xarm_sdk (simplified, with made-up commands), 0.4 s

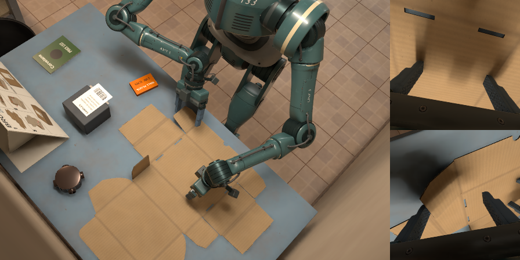R 321 53 54, 42 25 -87, 6 95 30, 91. L 469 249 17, -1 -21 -98, 100 -6 0, 104. Base. Camera 912 447 1359, -39 -23 -89, -66 75 9
right.set_servo_cartesian([321.0, 53.1, 53.6, 160.9, 22.6, 169.1])
right.set_gripper_position(702)
left.set_servo_cartesian([469.3, 249.1, 16.5, 179.9, 12.1, 86.8])
left.set_gripper_position(803)
base.move(0.0, 0.0, 0.0)

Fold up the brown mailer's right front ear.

right.set_servo_cartesian([323.3, 93.4, 87.3, 151.8, 22.0, 164.9])
right.set_gripper_position(390)
left.set_servo_cartesian([467.1, 247.3, 2.5, 180.1, 12.5, 86.8])
left.set_gripper_position(804)
base.move(-0.1, 0.0, 0.0)
